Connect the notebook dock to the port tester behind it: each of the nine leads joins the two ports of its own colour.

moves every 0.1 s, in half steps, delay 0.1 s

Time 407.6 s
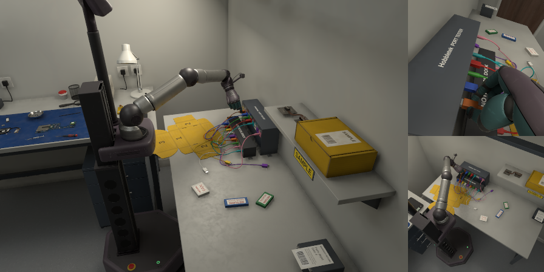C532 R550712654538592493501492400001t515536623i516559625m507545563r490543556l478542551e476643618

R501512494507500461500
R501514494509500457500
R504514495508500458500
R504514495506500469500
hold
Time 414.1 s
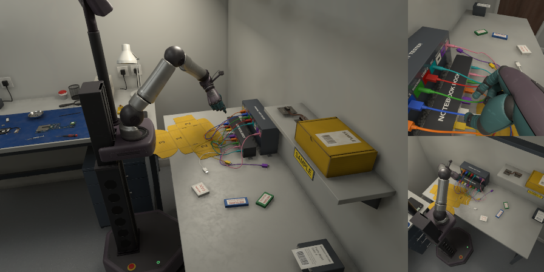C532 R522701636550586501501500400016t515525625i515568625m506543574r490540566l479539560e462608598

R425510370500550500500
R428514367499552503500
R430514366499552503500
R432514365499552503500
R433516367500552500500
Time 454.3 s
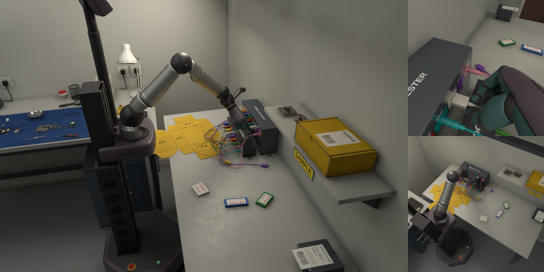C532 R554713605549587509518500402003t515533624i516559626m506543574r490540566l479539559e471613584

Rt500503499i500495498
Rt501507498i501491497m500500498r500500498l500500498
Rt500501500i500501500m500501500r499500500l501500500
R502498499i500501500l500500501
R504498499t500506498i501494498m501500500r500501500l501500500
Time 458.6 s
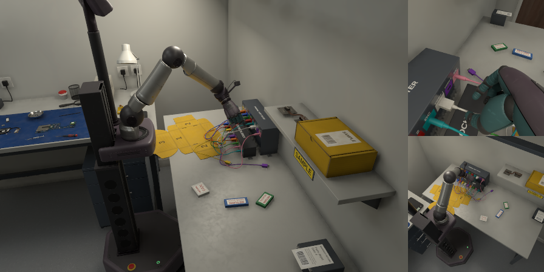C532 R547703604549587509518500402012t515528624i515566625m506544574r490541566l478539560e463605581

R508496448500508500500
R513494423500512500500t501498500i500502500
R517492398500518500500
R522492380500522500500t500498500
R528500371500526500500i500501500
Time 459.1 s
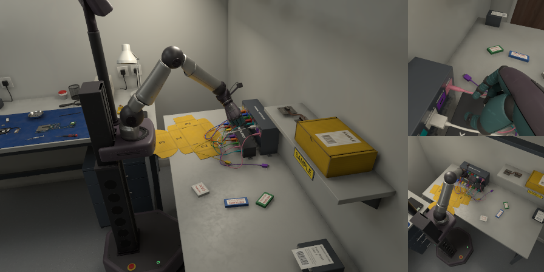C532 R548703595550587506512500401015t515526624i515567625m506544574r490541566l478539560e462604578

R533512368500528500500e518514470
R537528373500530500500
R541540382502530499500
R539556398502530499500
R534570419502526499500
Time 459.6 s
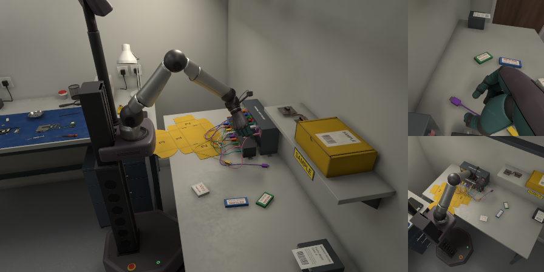C532 R555706570550587497493500400016t515525624i515568625m506544574r490541566l478539560e466607572

R526586443504520499500
R517596469504514499500
R510596486506510498500
R506588498506506498500
R502568503
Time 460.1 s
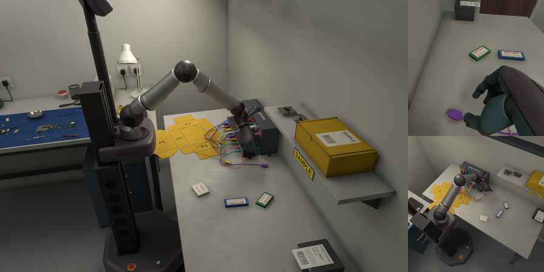C532 R561722559549587492480503402016t515525624i515568625m506544574r490541566l478539560e477619569

R499548503503502498500
R498526501
R498512501
hold
hold
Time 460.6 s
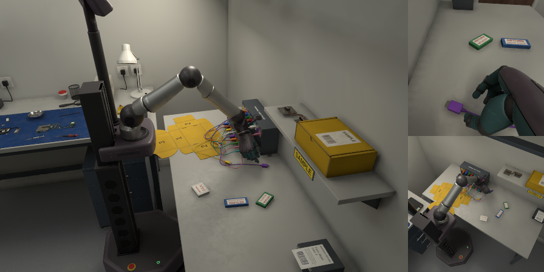C532 R561732559550586493478505403016t515525624i515568625m506544574r490541566l478539560e481624570

hold
R506504498
R515512494500498500500
R528524491500496500500
R536532490500494500500
R532538490500494500500
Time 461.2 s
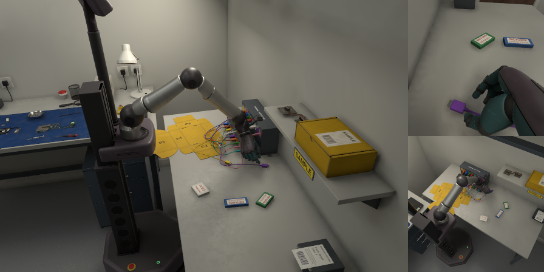C532 R564733559550586494479505402016t515525624i515568625m506544574r490541566l478539560e482627570

R522536492
R509528496
R502520499
R499512498
hold
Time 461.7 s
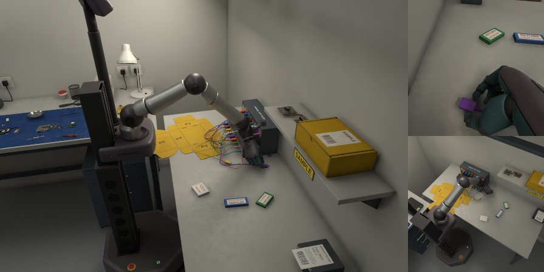C532 R568740558550586495481505402016t515525624i515568625m506544574r490541566l478539560e486633570

hold
hold
Rt500505500i499497500
hold
R498502501t500505500
Rt500505500i500496500
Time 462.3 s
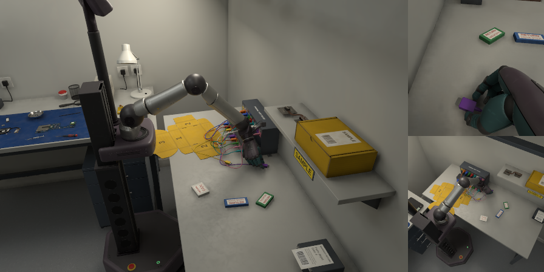C532 R568741557550586494481505402012t515528624i515566625m506544574r490541566l478539560e486633570

Rt500504500i500496500m500500501
Rt500504500i500496500
Rt500503499
Rt501508497i502491497m500500498r500500498l501501498
Rt501514495i502486495m500500497r500500497
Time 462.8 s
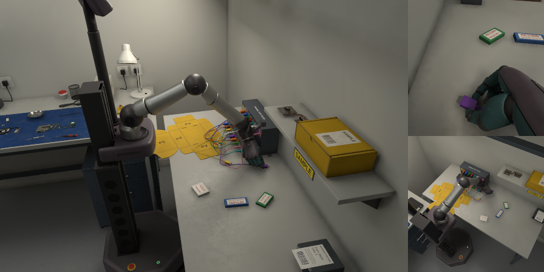C532 R568740557550586494481504402007t515532625i515565626m506544574r490541566l478539560e486633570

Rt501514495i502485495m500500497l501501497
R497500499m500500497r500500497
R497494499t502514496m500500497r500500497l501500498
R497488499m500500497l500500498
R497480499t501512497i502488497m500500497r500500497l500500498
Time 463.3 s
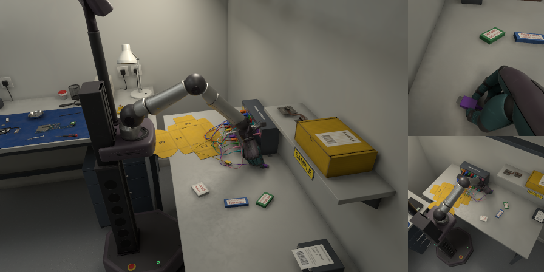C532 R568741558550586495482505402005t515533624i515563625m507544570r490541561l479540556e486633570

R497474499t501507498i501493498m500500497l500500498
R497474499t501505499i501494499m500500497r500501497l500501498
R497478499m500500497l500501498
Rm500501498
Rt500506498i501494498r500501499
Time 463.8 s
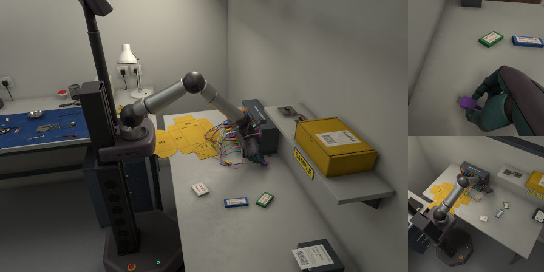C532 R568736558550586495481505402007t515532624i515564625m507544565r490541558l478541553e485631569

hold
hold
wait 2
R494488499
R487476499498500501500
R478454500
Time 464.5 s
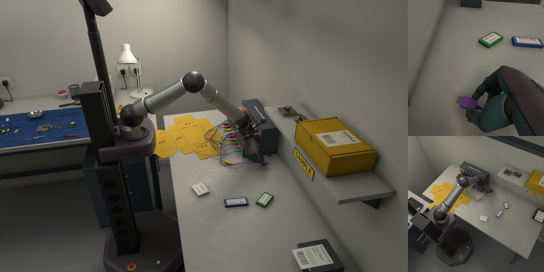C532 R568736558550586495481505402007t515533624i516564625m507545564r490542557l478541552e484630569

R465432502496500501500
R452412508494496502500
R441398516493494500500
R434394531494488502500
R430396546496484501500
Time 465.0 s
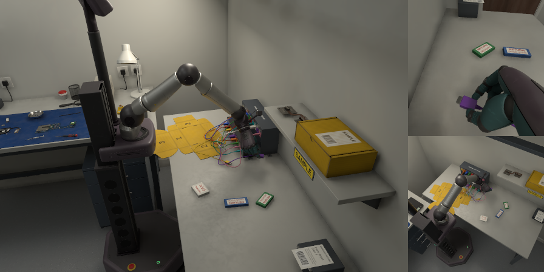C532 R561723559550587493483502401007t515533624i516564625m507545564r490542557l478541552e477619569

R429408563498478501500t502507498i501493498
R432424578498472501500t501505499i500495499
R442446593498470501500t501506499i500494499
R454468607498468501500
R475488612499468503500t501505499r500500501
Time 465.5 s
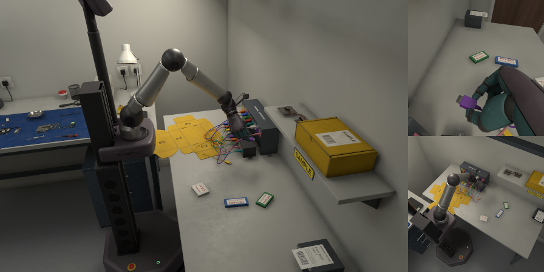C532 R548706571550587499498500400007t515533624i515564625m507545564r490542557l478541552e462604571

R497506612499468503500i501494498m500500501
R520520596499474503500
R536530577499478503500
R543532553499486503500
R543530531
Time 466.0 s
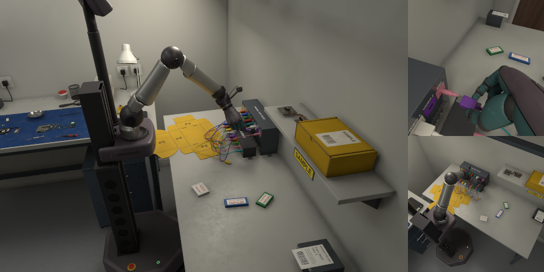C532 R548707592548588507517499401007t516533624i515564625m507545565r490542558l478541552e463604577

R533524516
R525516507
hold
hold
R501500497
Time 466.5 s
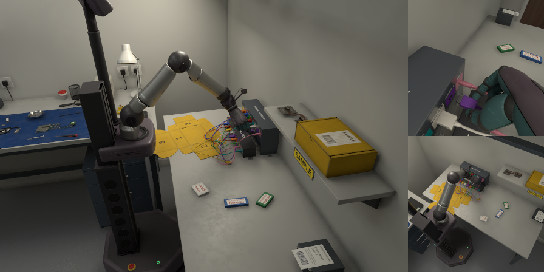C532 R555712596547588509520499402007t516533624i515564625m507545565r490542558l478541552e469610579

hold
hold
hold
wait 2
R506498501502498503500
R511496502503496508500
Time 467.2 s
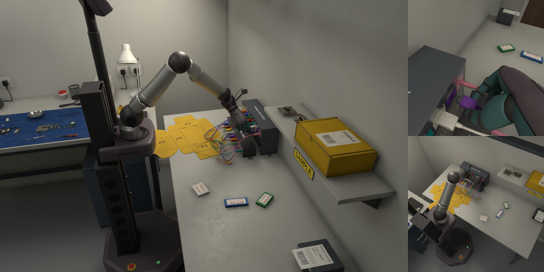C532 R555712596547588509520499402007t516533624i515564625m507545565r490542558l478541552e469610579

R516496501503494508500
R516496501502496506500
R513498501t500505499
R510498500
hold
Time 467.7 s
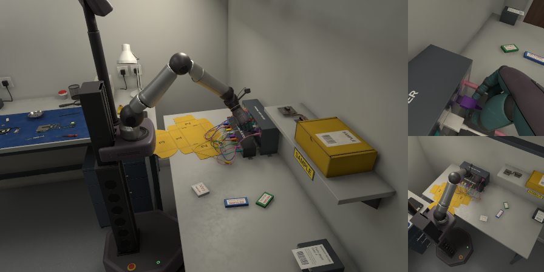C532 R558712597543590511523501403007t515532624i515564625m507545565r490542558l478541552e470611578

hold
Rt501506498
Rt501508498i501492498m500500499r500501499
Rt502509497i501491497l500501499
Rt503510497i502489497m500500498r499501498
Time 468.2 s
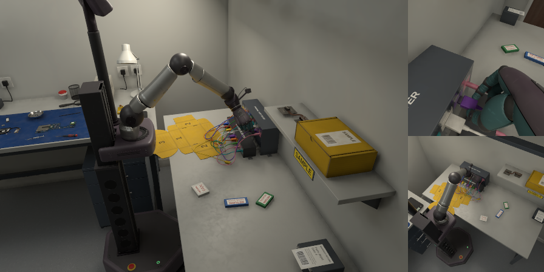C532 R558712597543590511523501403007t514533624i515564625m507545565r490543558l478541552e471612578

Rt503515495i503485495m500500499r499500499
R500498500t504525490i505475490l501500500
Rt505532485i506469485
R502498503i501467484
R502500503500502500500t510527487i496468483
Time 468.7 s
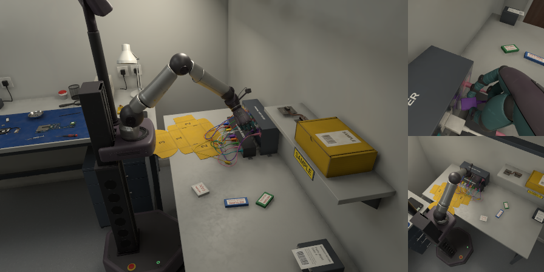C532 R559712597543590511523501403001t509537622i522562625m507545563r490543557l478542551e471612578

R503500501501504497500t514521492i501474489m500500499r500501499l500500499
R502500499502504496500t514515495i500483493m500501498r500501498
R503502501502504492500t513514496i502487496r500501499
R503504501503504486500t509519494i503484495e497500517
R503506501504504481500t504522492i503481493m500500501
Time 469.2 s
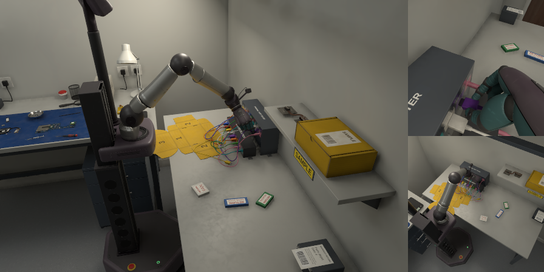C532 R559712598545589511521501402006t518533624i515563625m507546562r490543555l478542550e471612578

R500506500504502478500t501517494i503483494
R500506500504502478500t501520492i504479492
R500506500505502479500t501523491i504476490
R500504500504500485500t502526489i505472488
Rt500524490i505475490
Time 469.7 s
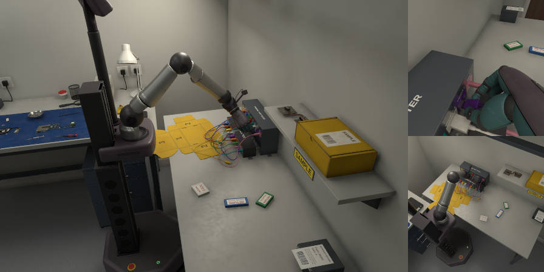C532 R560713598557581512519501402005t518535624i515563625m507546563r490544556l478542550e470612582

Rt501528488i506472488
Rt502531486i503468485
Rt506531485i499468484
Rt506530487i505470486
R497498499i505469486
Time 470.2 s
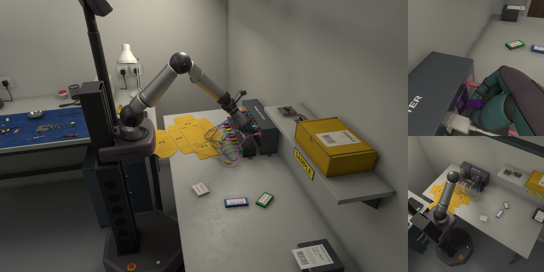C532 R560713598559580513520502402004t512535623i517563625m507546563r490544556l478542550e470612582

R492498498t506523491i503476490m500500499
R485496496499502498500t505515495i501483494m500500498r500501498l500501499
R473490489498502501500t504509498i499490497
R462478480498504504500t504508498m499500500r500500499
R451464463497508509500i500491498r500499501l500500501
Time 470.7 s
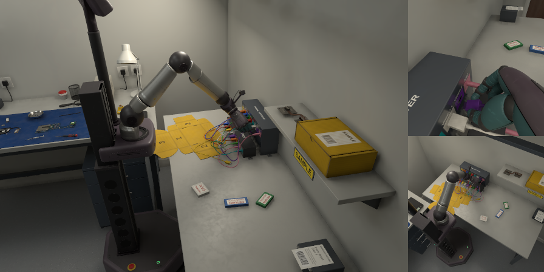C532 R558713598559580512519501402006t513533624i516563625m507546561r490544554l478543549e469611582

R448450449496512512500t503509498m500500501l501499501
R455448427497518514500i501491498m500499501
R467456409497522514500m500499502r500500501l501499501
R487472390499526513500i501492498
R506492377500528510500
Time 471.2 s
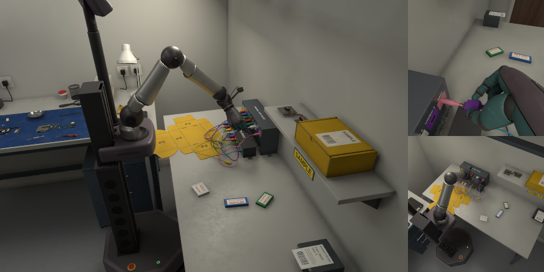C532 R549704585553584505509500400006t515533625i515563626m506544563r490543556l478542551e462604577

R528518379500530507500
R546540386499528503500
R559564402499528503500
R565578411500526500500
R564588427500520500500
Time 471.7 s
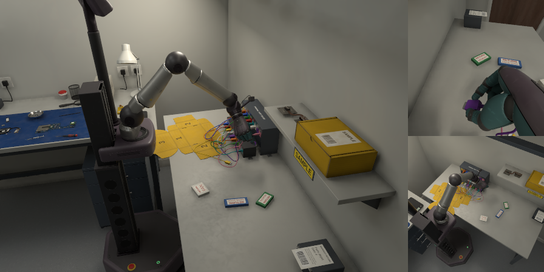C532 R556710563550587495490500401006t515533625i515564626m506544563r490543556l478541551e467608571

R558596443502516499500
R547600463503510498500t501510497i502489497
R536598478t501512497i502488497
R526582489503502498500t501513496i502486496
R515562494503500498500t501515495i502485495
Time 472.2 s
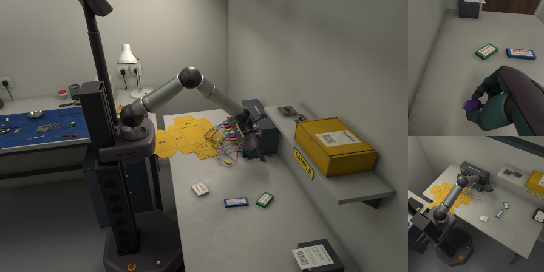C532 R567729554549587492481502402006t515533625i515564626m506544563r490543556l478541551e481624569

R508542497t501513496i502486496m500501500
R500528500t501508498i501491498
R496522501
R489520502m500500501
R486518500l500500501
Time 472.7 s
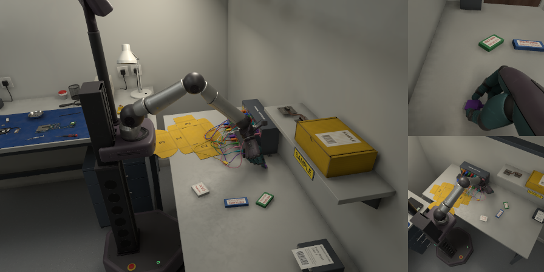C532 R569737554550586493481503402006t515533625i515564626m506545563r490543556l478541551e485631569

R484514501
R484512501
R484510501t501511497i502489497
R488508501t501509497i502491497l501500500
hold
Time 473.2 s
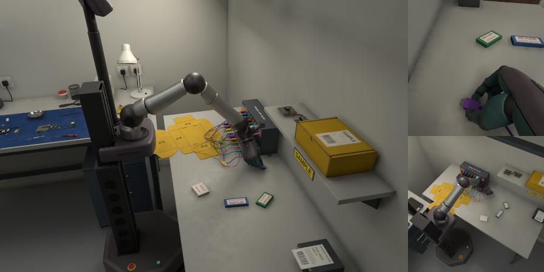C532 R566740554550586493481503402006t515533625i515563626m506545564r490543556l478541552e485632569

hold
Rr500499501
hold
hold
hold
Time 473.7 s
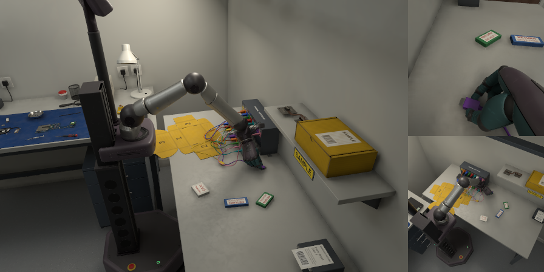C532 R565740554550586493481503402007t515533624i516563625m506545564r490542557l478541552e485632569

hold
hold
hold
hold
hold
